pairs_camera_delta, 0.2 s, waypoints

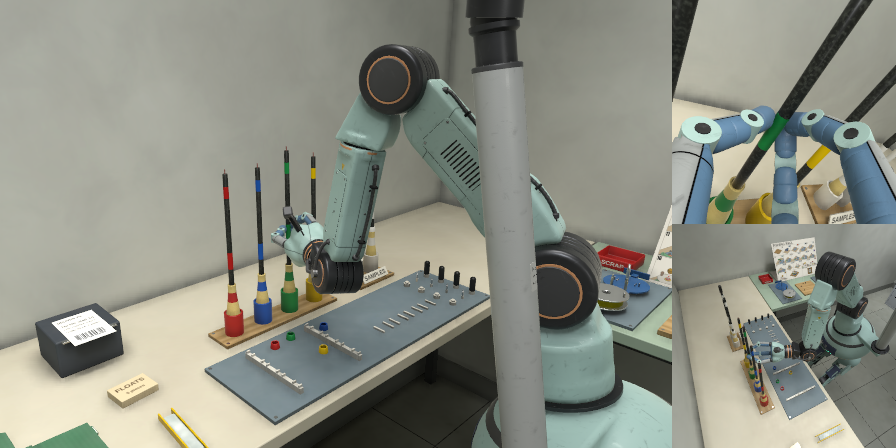R -96 11 1213, -39 -30 87, 92 -12 37, 5, tips 0 -16 147, 6 5 145, -6 5 146. Base. Camera 603, 1 -94 -33

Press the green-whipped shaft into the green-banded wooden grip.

position x=+0 y=+13 z=+5 grip=-5 thumb thumb_x=+0 thumb_y=+13 thumb_z=-6 index index_x=-12 index_y=-8 index_z=-8 middle middle_x=+13 middle_y=-9 middle_z=-9 | base forward=+0 left=+0 turn_left=+0.0
